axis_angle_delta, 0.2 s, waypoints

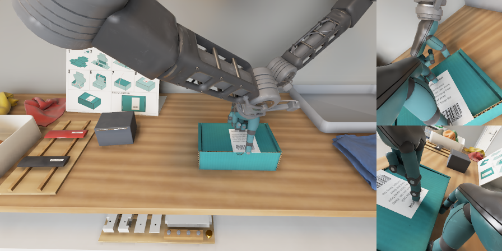R 4 -93 49, -19 16 -97, 46 89 5, 40, tips 15 9 124, 15 84 125, 6 44 74, -10 40 66. L -90 -32 87, -3 1 -100, -89 45 3, 65, tips 15 8 124, 15 -100 125, 6 -44 75, -10 -40 66. Base. Camera -486 324 471, 76 -33 -55, -41 -91 -1

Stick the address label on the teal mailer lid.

right position: 0.0 0.0 0.0; thumb: 0.0 0.0 0.0; index: 0.0 0.0 0.0; middle: 0.0 0.0 0.0; ring: 0.0 0.0 0.0
left position: 0.6 -0.2 -0.2; rotation: 0.61 0.78 0.16 0.4; gripper: 6.6; thumb: 0.0 0.0 -0.1; index: 0.0 -0.2 -0.1; middle: 0.0 0.0 0.0; ring: 0.0 0.0 -0.1
base: 0.0 0.0 0.0
